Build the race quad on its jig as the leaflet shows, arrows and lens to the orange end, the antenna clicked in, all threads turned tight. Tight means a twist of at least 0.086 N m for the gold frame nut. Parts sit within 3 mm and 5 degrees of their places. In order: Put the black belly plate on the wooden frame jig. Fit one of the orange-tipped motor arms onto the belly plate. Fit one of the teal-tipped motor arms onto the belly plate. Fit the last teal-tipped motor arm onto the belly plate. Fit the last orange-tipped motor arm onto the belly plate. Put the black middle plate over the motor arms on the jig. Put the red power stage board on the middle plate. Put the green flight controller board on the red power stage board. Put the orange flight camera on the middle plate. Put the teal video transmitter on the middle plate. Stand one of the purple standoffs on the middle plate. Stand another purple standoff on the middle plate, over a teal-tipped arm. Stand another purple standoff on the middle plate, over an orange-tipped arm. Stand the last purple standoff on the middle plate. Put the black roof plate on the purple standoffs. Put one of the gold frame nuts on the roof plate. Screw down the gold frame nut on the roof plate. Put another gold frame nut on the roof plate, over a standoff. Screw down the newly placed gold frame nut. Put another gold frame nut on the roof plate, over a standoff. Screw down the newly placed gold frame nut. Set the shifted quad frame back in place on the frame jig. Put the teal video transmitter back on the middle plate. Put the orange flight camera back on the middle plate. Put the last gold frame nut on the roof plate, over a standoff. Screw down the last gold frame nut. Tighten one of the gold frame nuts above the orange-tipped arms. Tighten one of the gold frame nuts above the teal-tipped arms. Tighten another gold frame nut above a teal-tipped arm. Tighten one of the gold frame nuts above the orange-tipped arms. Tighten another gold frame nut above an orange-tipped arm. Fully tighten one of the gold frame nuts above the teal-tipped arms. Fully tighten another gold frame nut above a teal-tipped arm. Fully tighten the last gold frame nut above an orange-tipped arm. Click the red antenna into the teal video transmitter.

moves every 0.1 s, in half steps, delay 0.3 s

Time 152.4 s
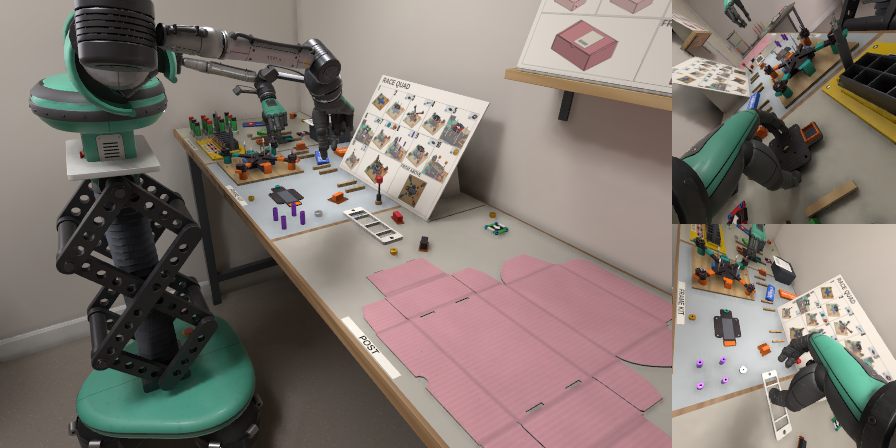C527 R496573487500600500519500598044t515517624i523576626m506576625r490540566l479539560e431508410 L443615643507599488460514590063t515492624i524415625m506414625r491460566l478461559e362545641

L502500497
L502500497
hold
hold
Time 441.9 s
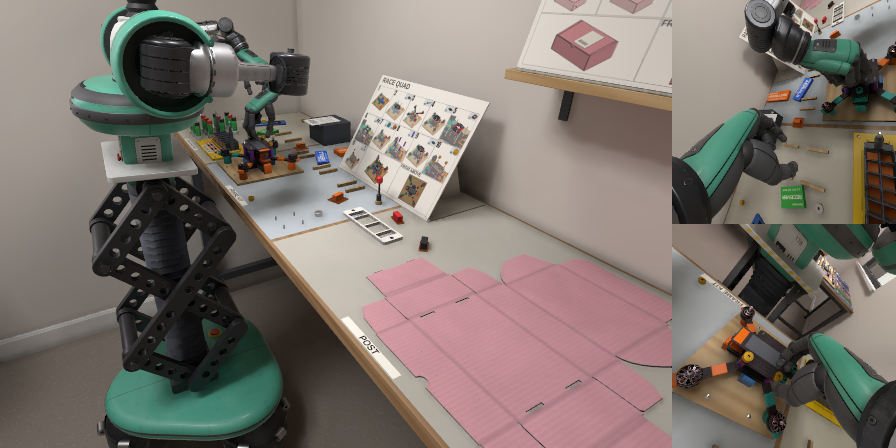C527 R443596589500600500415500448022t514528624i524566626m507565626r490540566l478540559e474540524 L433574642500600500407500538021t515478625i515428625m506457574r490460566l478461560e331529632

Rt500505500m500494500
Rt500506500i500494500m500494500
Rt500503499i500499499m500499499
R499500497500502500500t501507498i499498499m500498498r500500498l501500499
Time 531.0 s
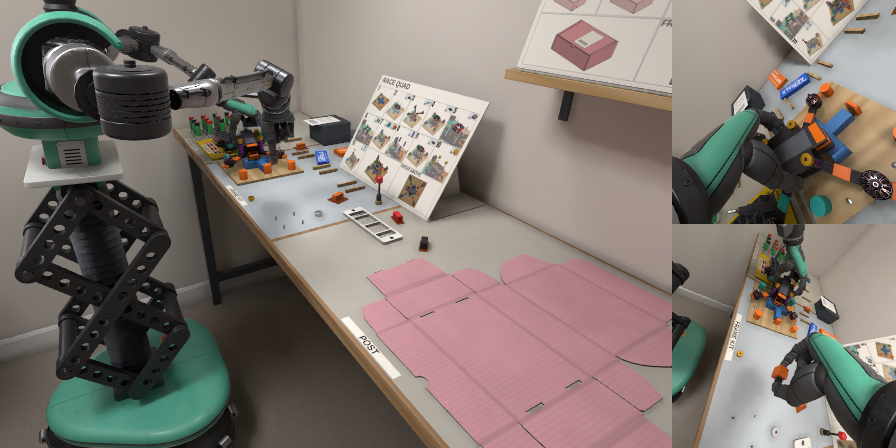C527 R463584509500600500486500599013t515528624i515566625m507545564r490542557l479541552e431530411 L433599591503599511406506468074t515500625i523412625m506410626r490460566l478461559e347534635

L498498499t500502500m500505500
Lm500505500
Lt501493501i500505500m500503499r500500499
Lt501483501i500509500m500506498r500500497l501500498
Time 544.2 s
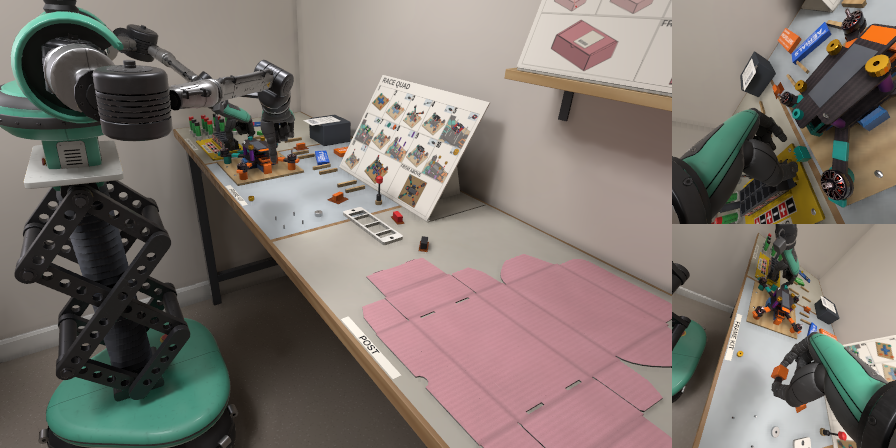C527 R463584509500600500486500599013t515528624i515566625m507545564r490543557l479541552e431530411 L423606604488597521412500453022t515479624i516427625m506456575r490460566l479461559e345534636

L500520500
L501516498e507500499
L501514498
hold
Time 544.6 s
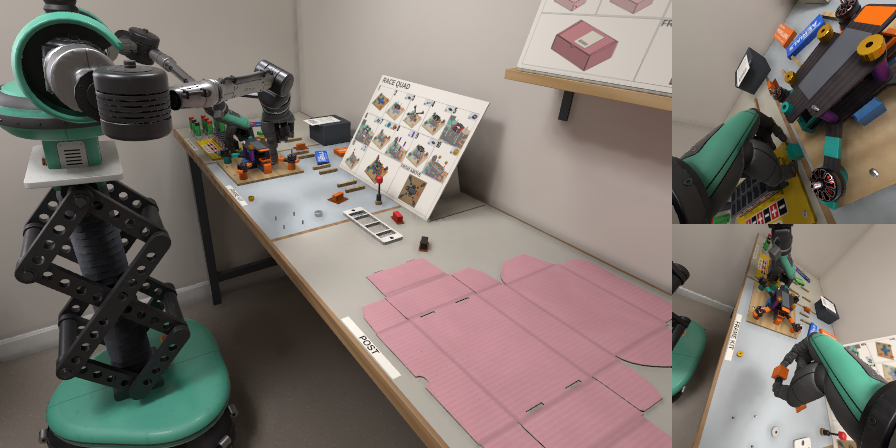C527 R463584509500600500486500599013t514528624i515566625m507545564r490543557l479541552e431530411 L422612604488597521412500453022t515479624i516427625m506456575r490460566l479461559e345536636

Rt502508498
hold
hold
Lt500494500i500504500
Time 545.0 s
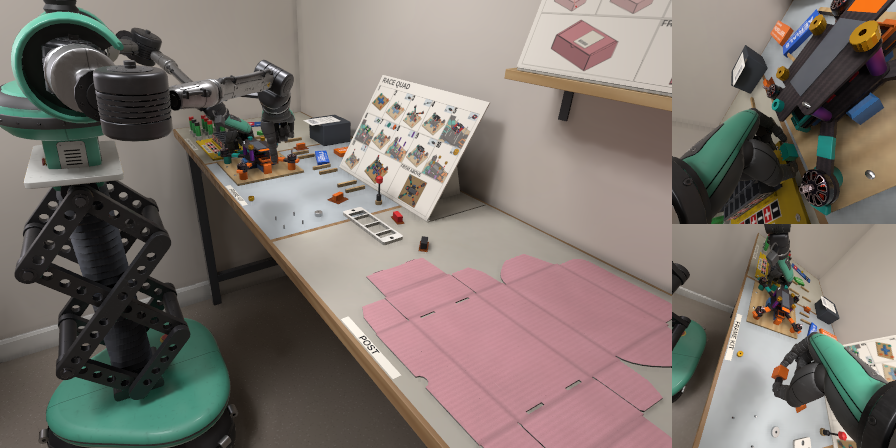C527 R463585509500600500486500599013t514528624i515566625m507545564r490543557l479541552e431530411 L423615604488597521412500453022t515479624i516427625m506456575r490460566l479461559e346536635

hold
Lt500495500
Lt500496500i499504500
Lt500496500
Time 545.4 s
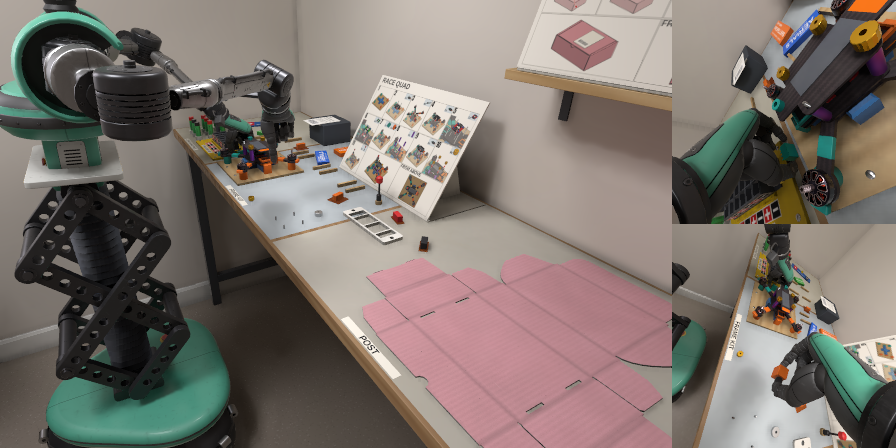C527 R463584509500600500486500599013t515528624i515566625m507545564r490543557l479541552e431530411 L423615604488597521412500453021t515478624i516428625m506457575r490460566l479461559e346536635

Lt500496500i500504500
Lt500496500i500504500
Lt500499500i500501500
Lt500495498i501505498m500500498r500500498l500499499
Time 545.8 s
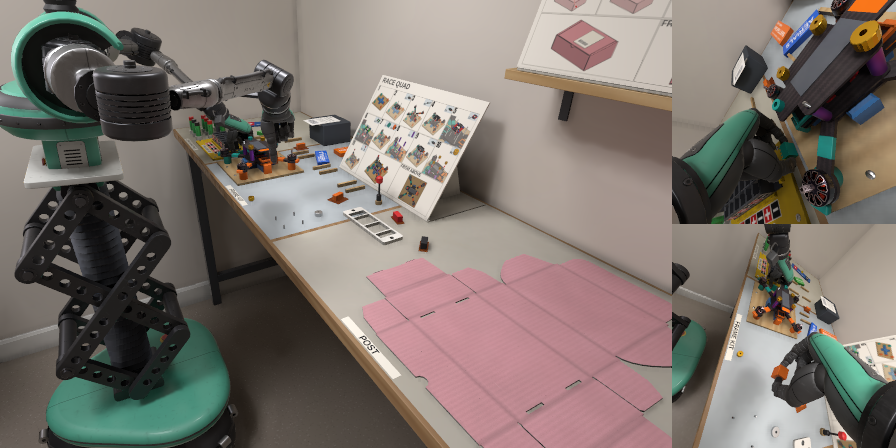C527 R463584509500600500486500599013t515528624i515566625m507545564r490543557l479541552e431530411 L423615604488597521412500453012t515471624i515433625m506457574r490460566l479461559e346536635

Lt500492497i501508497m500500497r500500497l501500497
Li501508498m500500497r500500497l501499497
Lt501492498m500500497r500500497
Lm500500497r500500497l501500498
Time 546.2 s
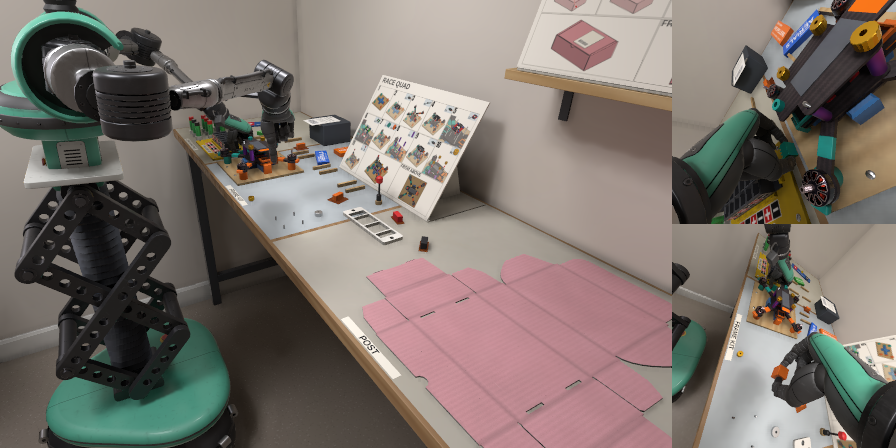C527 R463584509500600500486500599013t515528624i515566625m507545564r490543557l479541552e431530411 L423614604488597521412500453010t515470624i515434625m506456573r490460565l478461559e346536635

Lm500500497r500500497l500500498
Lm500500497r500500497l500500498
L500494500
L499484502m500500497r500499497l500499498
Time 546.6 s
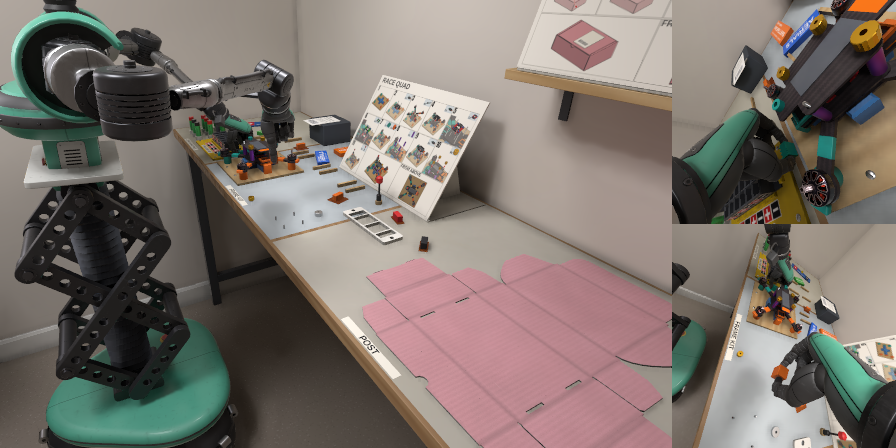C527 R463584509500600500486500599013t515528624i515566625m507545564r490543557l479541552e431530411 L423615604488597521412500453009t515469624i515435625m507456569r490460561l479461555e346536635

L500470500
L499456497m500500497l500499498
L500440496m500499498r499499499
L500424496
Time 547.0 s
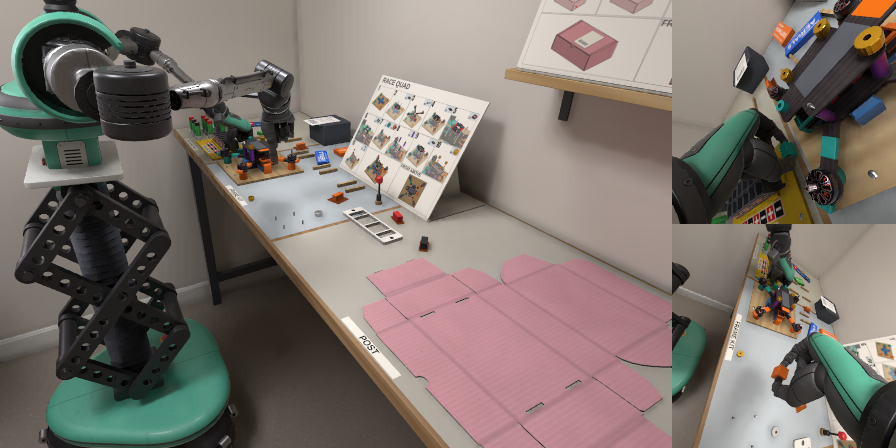C527 R463584509500600500486500599013t515528624i515566625m507545564r490543557l479541552e431530411 L422612604488597521412500453009t515469624i515435625m507456566r490460558l479460553e346536635

L504420488502512501500e492464503
L509424482502532501500m500499499r500499499l500499499
L511440479504548502500
L512460477504556502500
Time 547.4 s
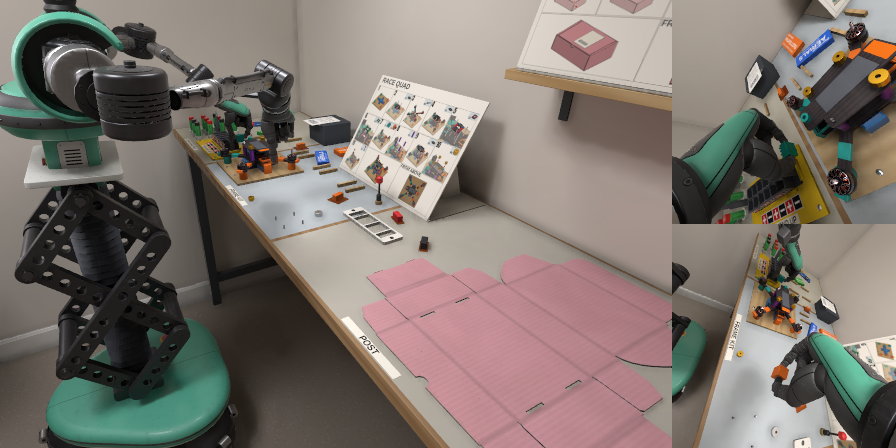C527 R463584509500600500486500599013t515528624i515566625m507545564r490543557l479541552e431530411 L423598603489597522411500454009t515469624i515435625m507455563r490459557l478459551e344532636

L512476477504560502500
L511482479503560499500
L510486481503560499500
L510488481503560499500e474490502
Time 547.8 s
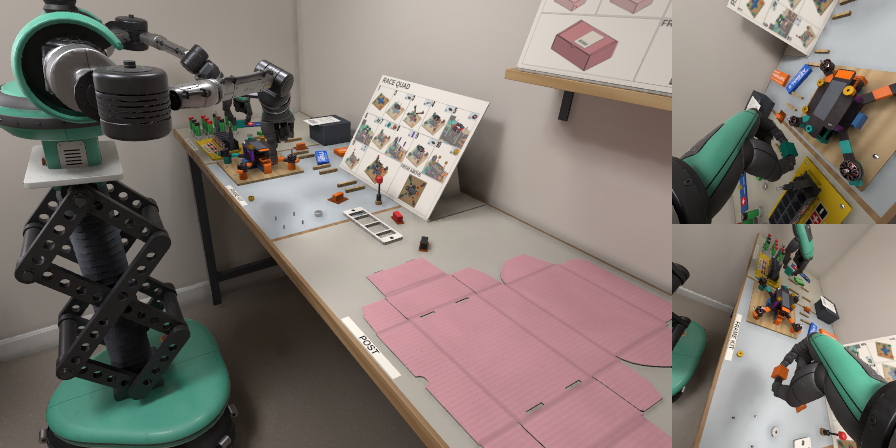C527 R463584509500600500486500599013t515528624i515566625m507545564r490543557l479541552e431530411 L426587599496596527401500488010t515469624i515435625m507455563r490458556l478458551e339526637

L512490481504560497500
L510492481506558497500
L509494482506558497500
L509494482507560495500
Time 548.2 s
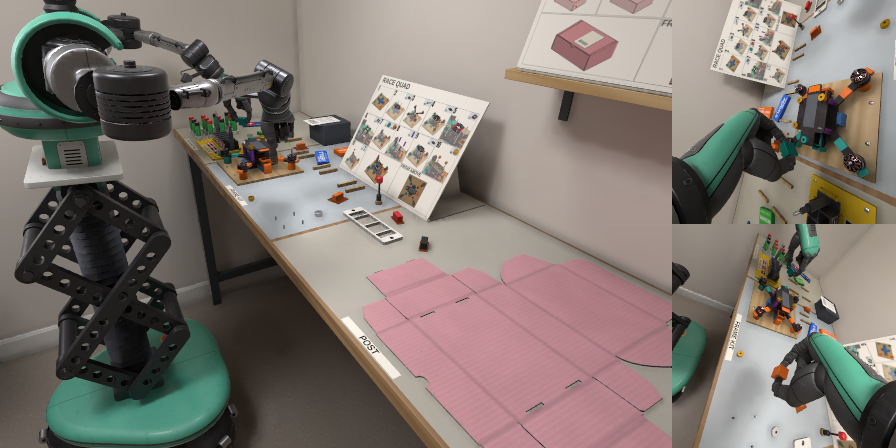C527 R463584509500600500486500599013t515528624i515566625m507545564r490543557l479541552e431530411 L429584594509596528405500532010t515469624i515435625m507455563r490458556l478458551e333525637

L509496482508560493500
L508496484507560490500
L508498484508558489500
L508500484507558486500e506502501
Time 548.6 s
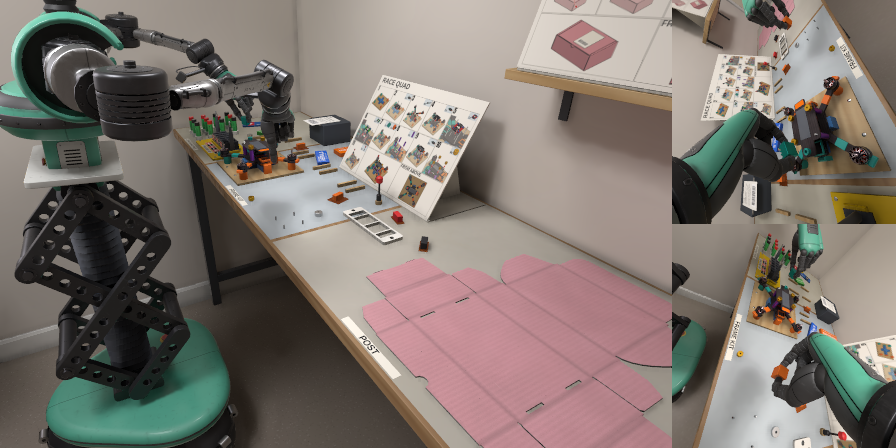C527 R463584509500600500486500599013t515528624i515566625m507545564r490543557l479541552e431530411 L431583590524594526428500569010t515469624i515435625m507455563r490458556l478458551e332525637

Rt500508499i501492498 L508502484507558483500e506504501
L509502487506558480500
L508502489504558480500
L507506488500556478500
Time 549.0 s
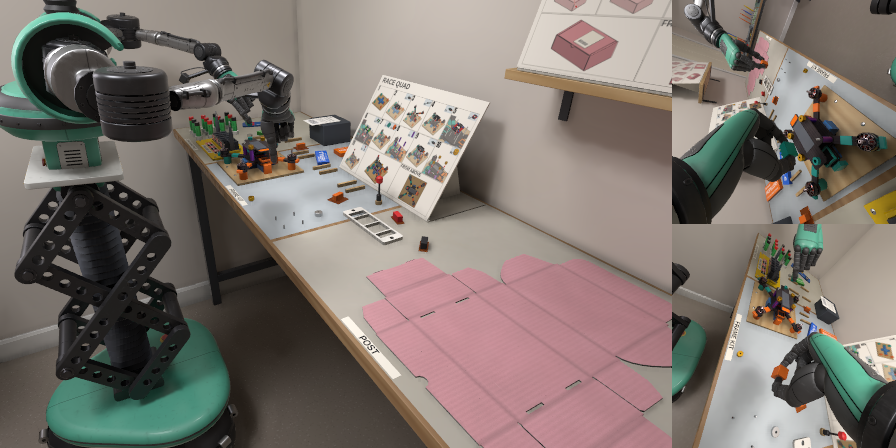C527 R463585509500600500486500599013t515528624i515566625m507545564r490543557l479541552e431531411 L434583586542589517463500593010t515469624i515435625m507455563r490458556l478458551e333525637

L508506489500556475500
L509508491498556474500
L509508491494554472500
L509508491492554473500e531528494
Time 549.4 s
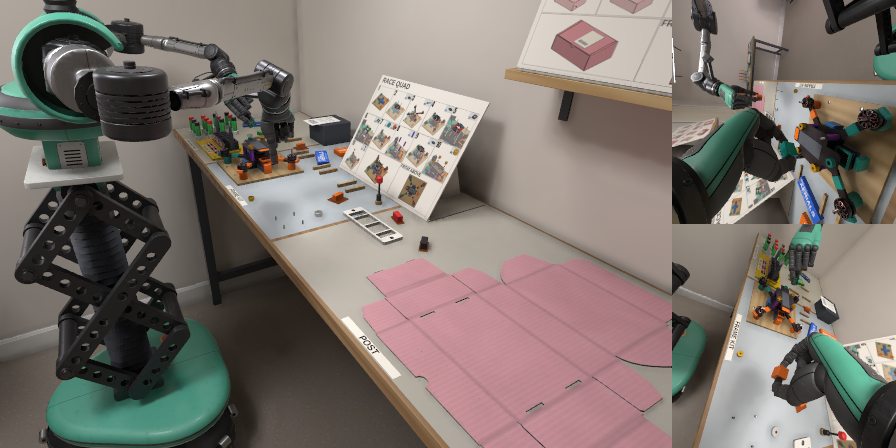C527 R463584509500600500486500599013t514528625i515566625m507545564r490543557l479541552e431531411 L436583583559581498503501600010t515469624i515435625m507455563r490458556l478458551e335529637

L511508492489554474500e540526492
L514508491486554475500e548538487
L514512491485552476500e556554480
L514514494483550480500e558560472
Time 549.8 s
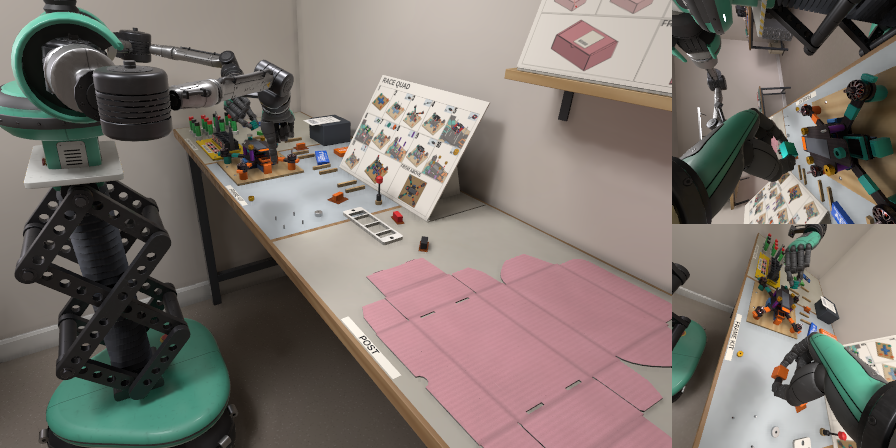C527 R463584509500600500486500599013t514528625i515566625m507545564r490543557l479541552e431530411 L439585580566568469542500591010t515469624i515435625m507455563r490458556l478458551e340536636

L513522493486544484500e558558467
L510526494489534487500e548548469
L505528496494520494500e531536476
L501526498e513526484
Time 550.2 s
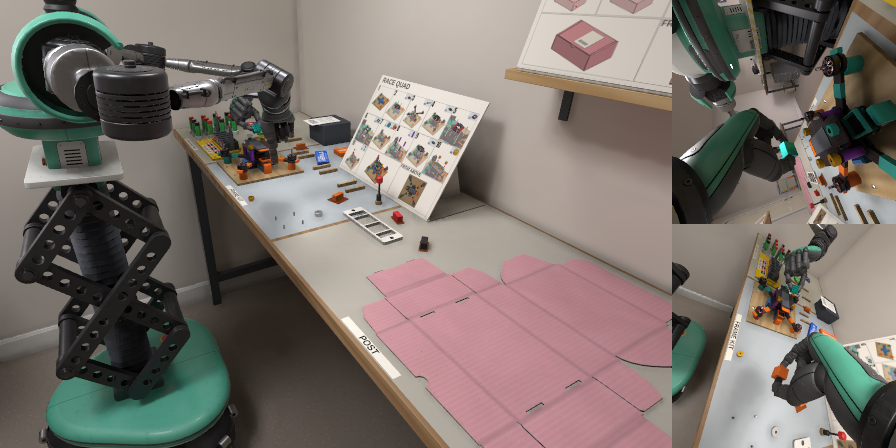C527 R463584509500600500486500599013t514528625i515566625m507545564r490543557l479541552e431530411 L441587578558552437573501568010t515469624i515435625m507455563r490458556l478458551e351546632

L500518500
L500508500501500498500
hold
hold
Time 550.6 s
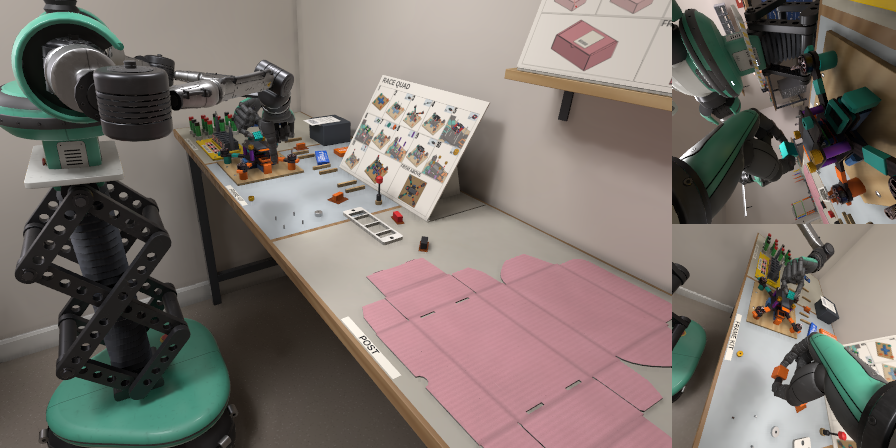C527 R463584509500600500486500599013t514528625i515566625m507545564r490543557l479541552e431530411 L442593576551547428581501558010t515469624i515435625m507455563r490458556l478458551e358554627

L502504505
L502508510e500510496
L502510510e502516492
L502512505e502516492
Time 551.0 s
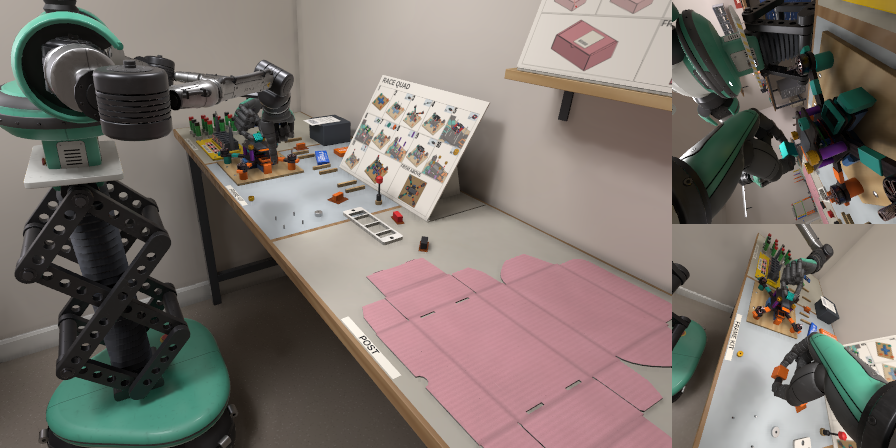C527 R463584509500600500486500599013t514528625i515566625m507545564r490543557l479541552e431530411 L442593576551547428581500558010t515469624i515435625m507455563r490458556l478458551e358555627

L501510503e501512494
L499508502e498512495
L496506503e496512495
L496504503e497510496
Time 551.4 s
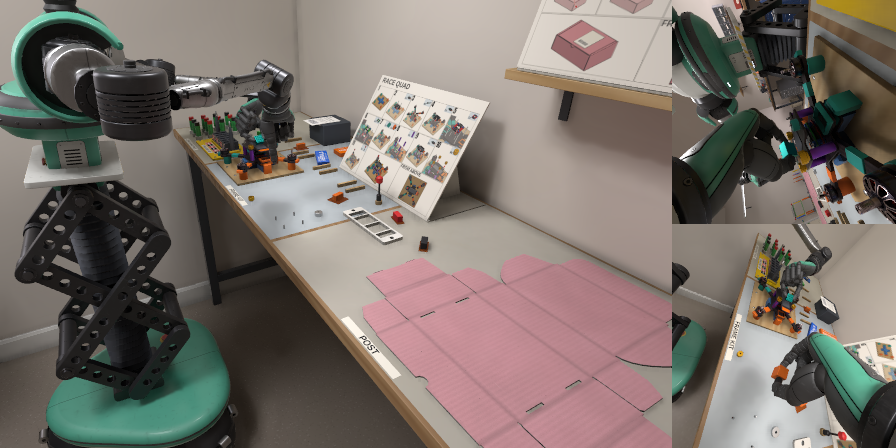C527 R463584509500600500486500599013t514528625i515566625m507545564r490543557l479541552e431530411 L442596578551547428581500558010t515469624i515435625m507455563r490458556l478458551e358558625

hold
hold
hold
Lt501496499i501504499
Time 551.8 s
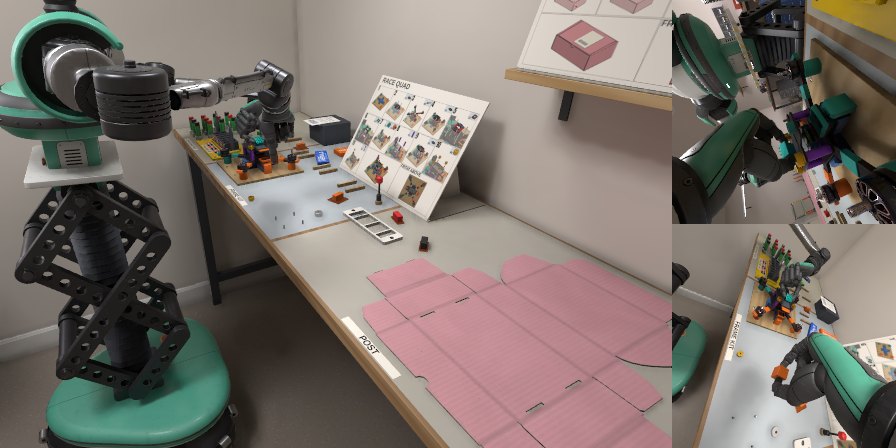C527 R463584509500600500486500599013t514528625i515566625m507545564r490543557l479541552e431530411 L442597579551547428581500558010t515469624i515435625m507455563r490458556l478458551e358560624

Lt501500500i500501500
Lt500501500i500499500
Lt500501500i500498500
Lt500502500i500498500
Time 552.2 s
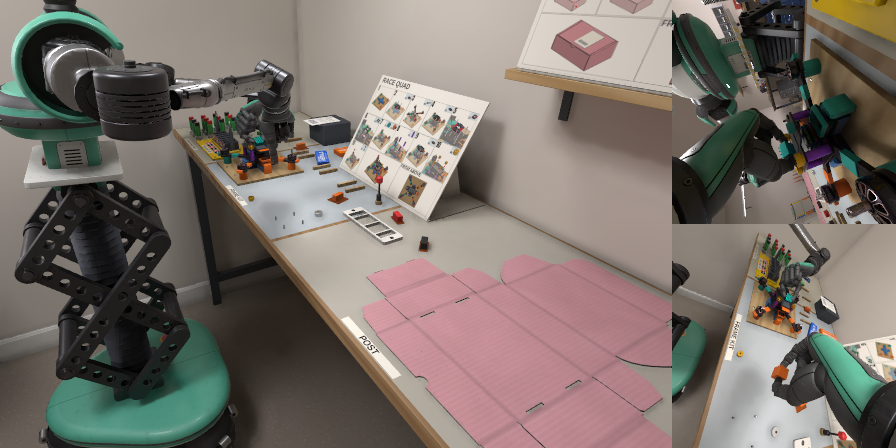C527 R463584509500600500486500599013t514528625i515566625m507545564r490543557l479541552e431530411 L442597579551547428581500558010t515470624i515434625m507455563r490458556l478458551e358560624

Lt500503500i500497500
Rt502508498 Lt500506500i500496500m500501504r500500503l500501503
Li500497500m500502507r500501504
Lt500504500m500502507r500503505l501502506
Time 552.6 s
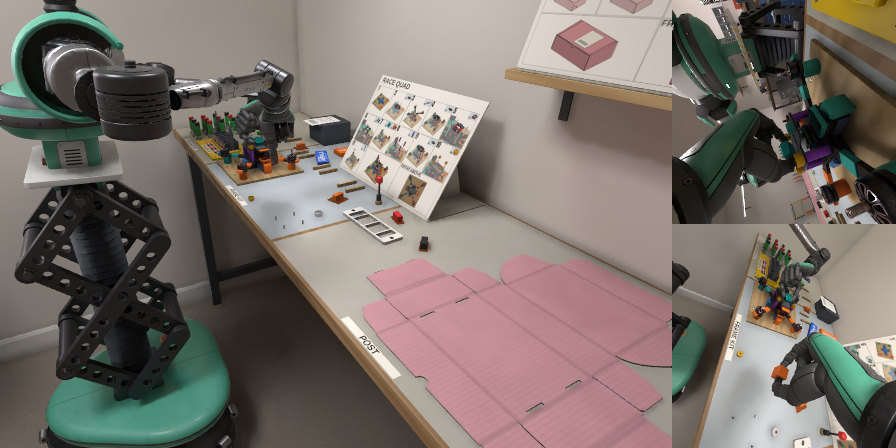C527 R463584509500600500486500599013t514528625i515566625m507545564r490543557l479541552e431530411 L442597579551547428581500558014t515472624i515432625m507455563r490458556l478458551e358560624

Lm500500506r500501505l500501503
Lm500500505r500500504l500500503
Lm500500502r500499503l500500502
Lm500500502r500500502
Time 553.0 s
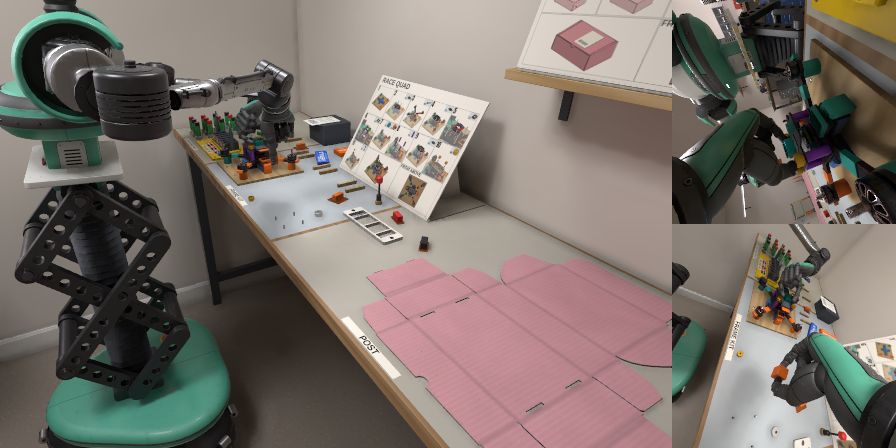C527 R463584509500600500486500599013t515528625i515566625m507545564r490543557l479541552e431530411 L442597579551547428581500558020t515477624i515429625m507457570r490460561l478460556e358560624

Lr500500502
L499498502503500504500l501500501
L499498502508498506500
L497496501517498511500
L497494501525500518500l500501501
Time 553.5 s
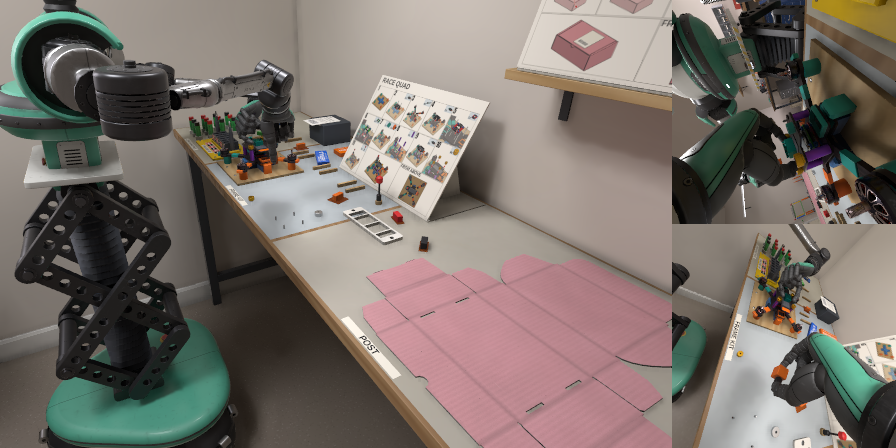C527 R463584509500600500486500599013t515528625i515566625m507545564r490543557l479541552e431530411 L442597579551547428581500558020t515478624i515428625m507457574r490460565l478460558e358560624

L497494501529500522500
L496496498531498523500
Rt500508498 L496496500527498521500
L497494501521500516500
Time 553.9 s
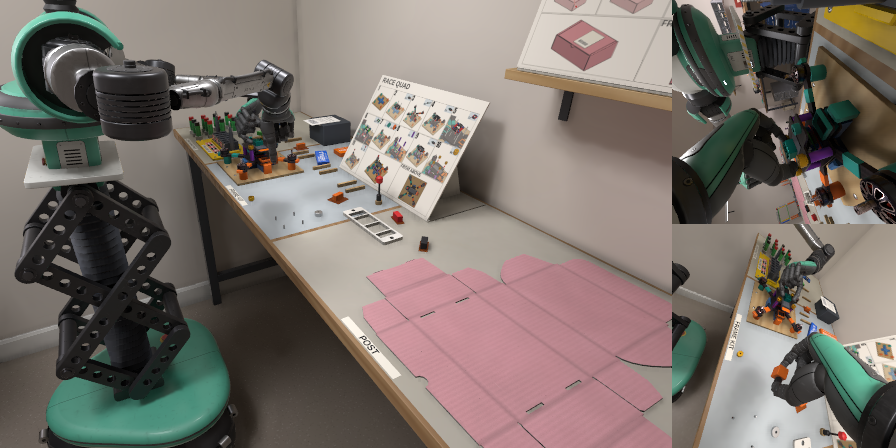C527 R463584509500600500486500599013t515528625i515566625m507545564r490543557l479541552e431530411 L441597579547559435581500559021t515478624i515428625m507457574r490460566l479460559e359557625

L500496500513500509500
L500498500
hold
hold
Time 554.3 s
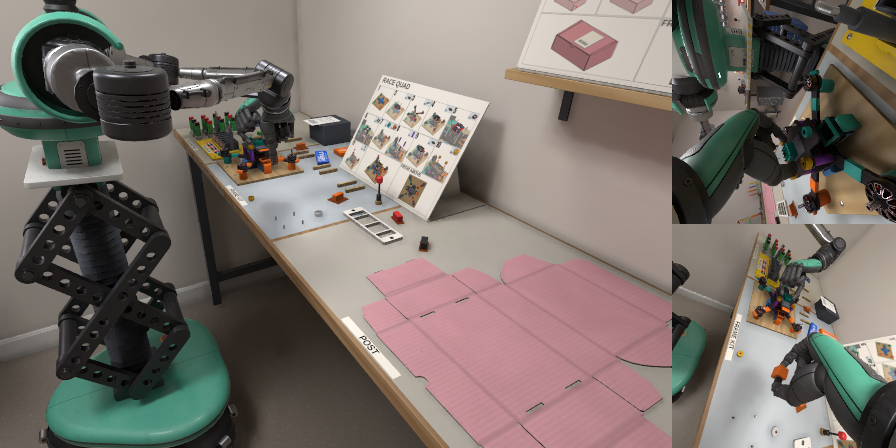C527 R463584509500600500486500599013t515528625i515566625m507545564r490543557l479541552e431530411 L440597580538577448580501560021t515478624i515428625m507457574r490460566l478461560e363553625

hold
L499504497
L499506497
L499504497
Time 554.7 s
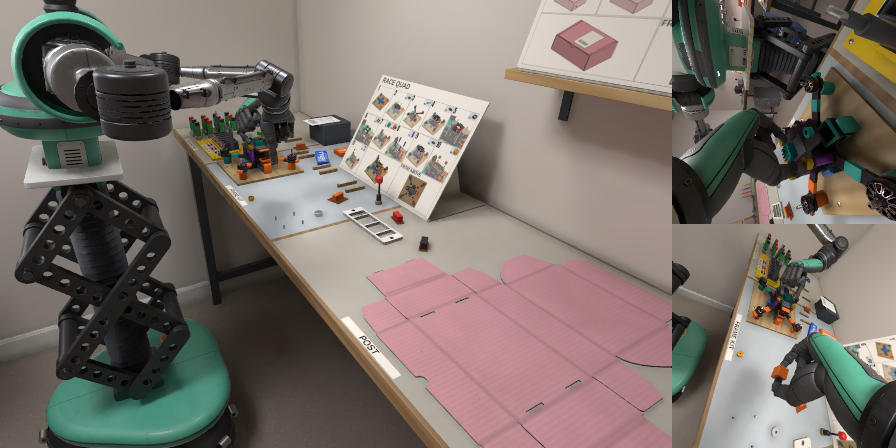C527 R463584509500600500486500599013t515528624i515566625m507545564r490543557l479541552e431530411 L440596580537578450580501560021t515478624i515428625m507457574r490460566l478461560e364553625

hold
hold
Lt500498500i500502500
Lt500496500i500504500
Lt500496500i500504500
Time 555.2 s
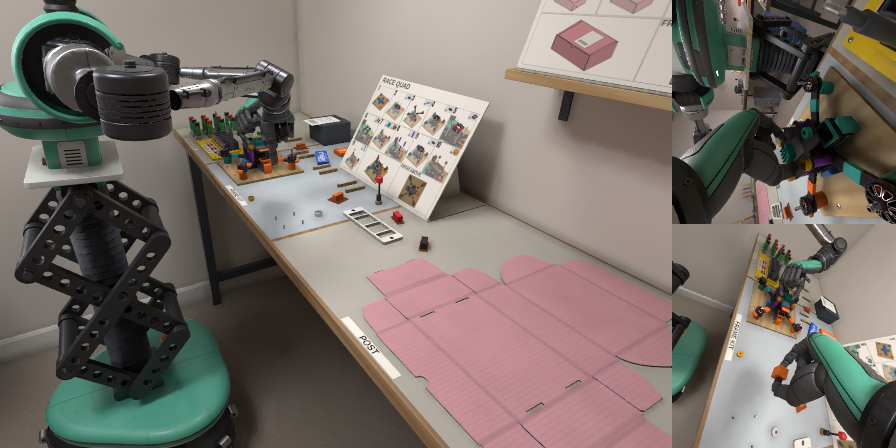C527 R463584509500600500486500599013t515528624i515566625m507545564r490543557l479541552e431530411 L440597580537578450580501560020t515478624i515428625m507457574r490460566l478461560e364553625

Lt500496500i500504500
Lt500497500i500504500
Lt500497500i500504500
Lt500497500i500504500
Lt500501500i500501500
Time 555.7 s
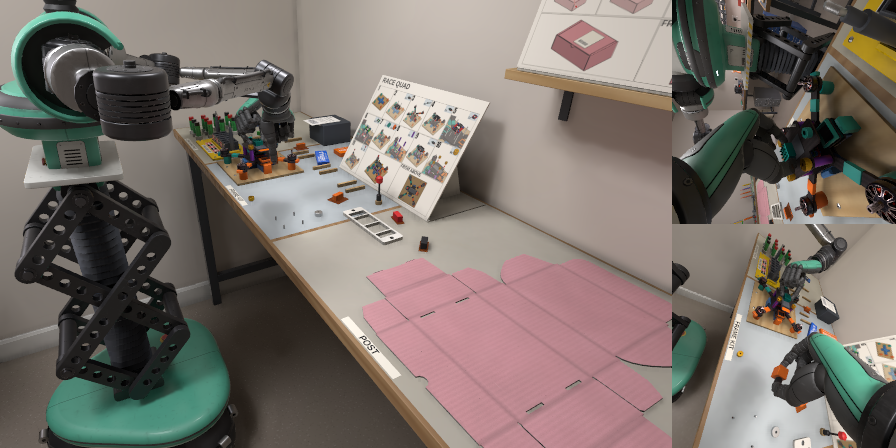C527 R463584509500600500486500599013t515528624i515566625m507545564r490543557l479541552e431530411 L440597580537578450580501560013t515473624i515433625m507457574r490460566l478461560e364553625

Lt500497499i501504499m500500499r500500499
Lt500492498i501508498m500500497r500500497l501500498
Lt501490498i501509498
Lt501490498m500500497r500500497l501499497
Lt501490498i501509498m500500497r500500497
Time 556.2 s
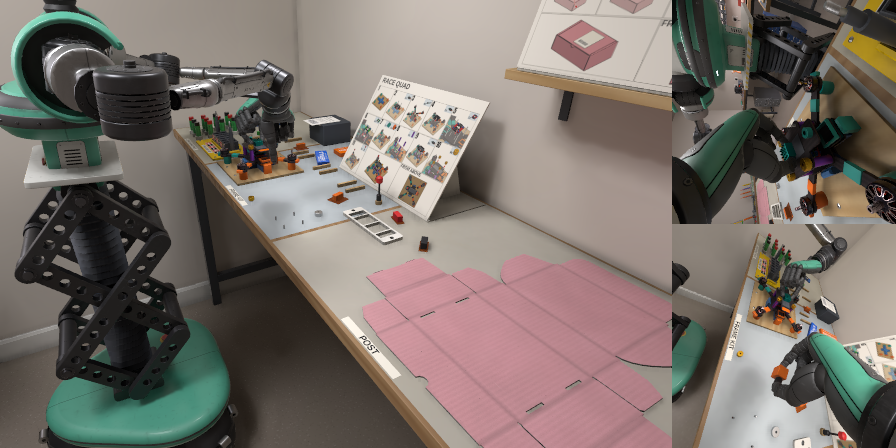C527 R463584509500600500486500599013t515528624i515566625m507545564r490543557l479541552e431530411 L440597580537578450580501560012t515472624i515436625m507457574r490460566l478461560e364553625

Lm500500497r500500497l501500498
Lm500500497r500500497l500500498
L500498500
L500490500i502510497m500500497r500499497l500500498
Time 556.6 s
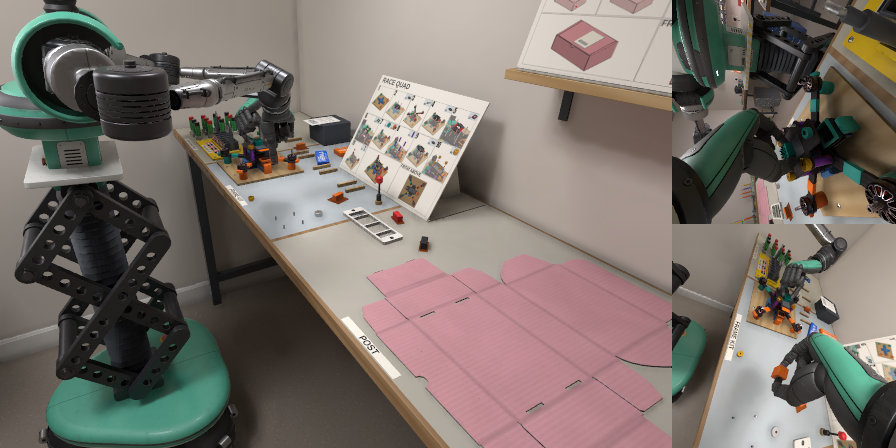C527 R463584509500600500486500599013t515528624i515566625m507545564r490543557l479541552e431530411 L440597580537578450580501560009t515471624i515436626m507456569r490460562l479460556e364553625

L499482502
L493476510500502500500m500500497r500499498l500499498e495484509
L486474522500504500500
L477482544500508500500
L466492564499512502500i501509497m500499499r499499499l500499499
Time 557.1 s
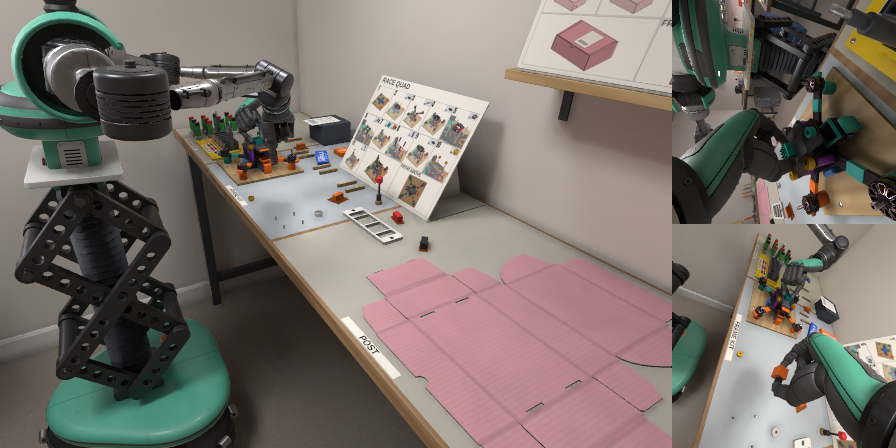C527 R463584509500600500486500599013t515528624i515566625m507545564r490543557l479541552e431530411 L440595580537578450580501560010t515471624i516437625m507456566r490459558l479460553e364552625

L463496571499512502500
L465500570499512502500
L473512551499510502500
L482524534500506500500e494498503
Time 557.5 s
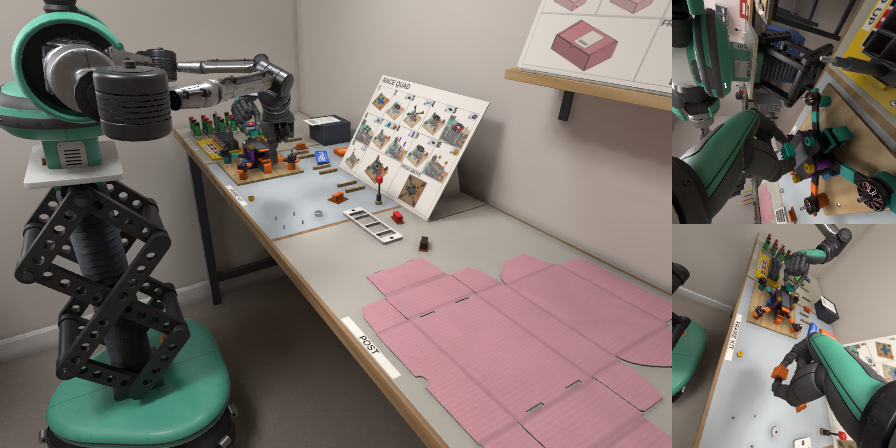C527 R463584509500600500486500599013t515528624i515566625m507545564r490543557l479541552e431530411 L435592588534578448583501555010t515471624i516437625m507456564r490458557l478459552e360550628

L493534514
L498536504
L499534497
L501524498
